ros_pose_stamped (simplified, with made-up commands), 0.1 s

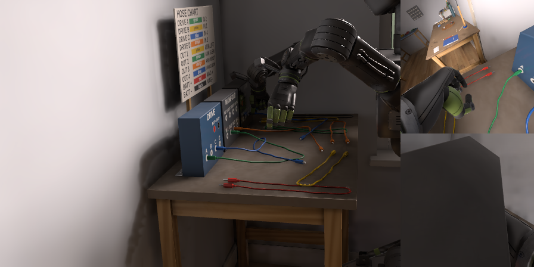R 575 -292 39, 16 4 -99, -2 -100 -4, 0, tips 17 35 106, 19 56 108, 6 45 63, -10 43 56, -22 42 51. L 398 282 137, 24 0 -97, 1 -100 0, 9, tips 18 -30 107, 18 -64 108, 7 -43 74, -10 -40 66, -21 -39 59. Base. Camera 142 1651 504, 32 -91 -26, -95 -31 -7
right_pose: {position: {x: 0.5755, y: -0.2920, z: 0.0394}, orientation: {x: -0.996, y: 0.013, z: -0.082, w: 0.021}}
right_gripper: {position: 0.0005}
right_thumb: {thumb_x: 0.0170, thumb_y: 0.0347, thumb_z: 0.1056}
right_index: {index_x: 0.0186, index_y: 0.0558, index_z: 0.1078}
right_middle: {middle_x: 0.0063, middle_y: 0.0446, middle_z: 0.0631}
right_ring: {ring_x: -0.0101, ring_y: 0.0432, ring_z: 0.0557}
right_little: {little_x: -0.0221, little_y: 0.0419, little_z: 0.0506}
left_pose: {position: {x: 0.3984, y: 0.2825, z: 0.1372}, orientation: {x: -0.993, y: -0.004, z: -0.121, w: 0.000}}
left_gripper: {position: 0.0086}
left_thumb: {thumb_x: 0.0175, thumb_y: -0.0302, thumb_z: 0.1066}
left_index: {index_x: 0.0176, index_y: -0.0643, index_z: 0.1078}
left_middle: {middle_x: 0.0065, middle_y: -0.0434, middle_z: 0.0739}
left_ring: {ring_x: -0.0100, ring_y: -0.0398, ring_z: 0.0659}
left_little: {little_x: -0.0215, little_y: -0.0387, little_z: 0.0592}
base: {forward: 0.0000, left: 0.0000, turn_left: 0.000}

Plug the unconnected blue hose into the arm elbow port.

right_pose: {position: {x: 0.5777, y: -0.2918, z: 0.0395}, orientation: {x: -0.996, y: 0.013, z: -0.083, w: 0.021}}
right_gripper: {position: 0.0000}
right_thumb: {thumb_x: 0.0196, thumb_y: 0.0483, thumb_z: 0.0983}
right_index: {index_x: 0.0217, index_y: 0.0421, index_z: 0.0998}
right_ring: {ring_x: -0.0104, ring_y: 0.0426, ring_z: 0.0560}
right_little: {little_x: -0.0217, little_y: 0.0419, little_z: 0.0506}
left_pose: {position: {x: 0.3987, y: 0.2825, z: 0.1370}, orientation: {x: -0.993, y: -0.004, z: -0.121, w: 0.000}}
left_gripper: {position: 0.0090}
left_thumb: {thumb_x: 0.0170, thumb_y: -0.0294, thumb_z: 0.1060}
left_index: {index_x: 0.0175, index_y: -0.0640, index_z: 0.1077}
left_middle: {middle_x: 0.0065, middle_y: -0.0439, middle_z: 0.0732}
left_ring: {ring_x: -0.0100, ring_y: -0.0398, ring_z: 0.0660}
left_little: {little_x: -0.0209, little_y: -0.0390, little_z: 0.0594}
base: {forward: 0.0001, left: 0.0000, turn_left: 0.000}
